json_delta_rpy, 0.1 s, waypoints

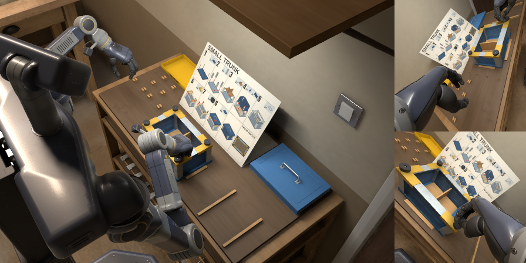R 390 51 139, 1 0 -100, 97 26 1, 0, tips 3 56 114, 25 55 125, 6 58 126, -10 43 56, -22 42 51. L 417 454 219, -1 -1 -100, -76 65 0, 34, tips 15 -22 124, 24 -72 126, 6 -71 125, -10 -40 66, -22 -39 60. Base. Camera -33 -647 1222, 38 53 -76, 81 -59 0

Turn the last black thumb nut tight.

{"right": {"position": {"x": -3.8, "y": -0.3, "z": -0.3}, "rotation": {"roll": -0.6, "pitch": 0.7, "yaw": 0.9}, "thumb": {"thumb_x": 8.2, "thumb_y": -16.5, "thumb_z": 6.5}, "index": {"index_x": -1.1, "index_y": 3.7, "index_z": -1.7}, "middle": {"middle_x": 0.2, "middle_y": 1.3, "middle_z": -3.0}, "ring": {"ring_x": 0.0, "ring_y": -1.5, "ring_z": 6.1}, "little": {"little_x": 0.5, "little_y": -1.0, "little_z": 5.1}}, "left": {"position": {"x": -0.7, "y": -0.9, "z": 0.9}, "rotation": {"roll": 0.2, "pitch": 0.4, "yaw": -0.7}, "thumb": {"thumb_x": 0.5, "thumb_y": -0.1, "thumb_z": -0.1}, "index": {"index_x": 0.0, "index_y": 0.2, "index_z": 0.0}, "middle": {"middle_x": 0.1, "middle_y": 0.4, "middle_z": 0.1}, "ring": {"ring_x": 0.0, "ring_y": -0.1, "ring_z": 0.0}, "little": {"little_x": 0.2, "little_y": 0.0, "little_z": 0.1}}, "base": {"forward": 0.3, "left": -0.4, "turn_left": 0.0}}
